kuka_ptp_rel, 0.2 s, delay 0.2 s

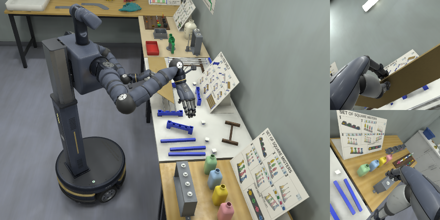R joints 76 108 -55 109 -117 111 -94, 285 -646 343, 0 0 -100, -10 -100 0, 96, tips 15 -12 123, 21 106 124, 4 106 125, -13 107 122, -28 104 102. L joints 55 14 -99 104 -51 -64 104, 493 -158 162, 72 -50 -47, -41 24 -88, 0, tips 15 -41 123, 23 -54 125, 7 -55 125, -10 -43 56, -22 -42 51. Torso joints 652. Base. Camera -547 -1384 1222, 53 57 -63, 77 -63 8

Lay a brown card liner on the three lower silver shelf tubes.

R: PTP_REL {A1 0.02, A2 -0.11, A3 0.27, A4 -0.10, A5 -0.03, A6 0.26, A7 -0.16}
L: PTP_REL {A1 -0.72, A2 -1.36, A3 -0.72, A4 -3.60, A5 -1.69, A6 0.66, A7 2.49}
L: SET_thumb({thumb_x 0.9, thumb_y 0.6, thumb_z 1.0})
SET_torso({t1 -1.4})
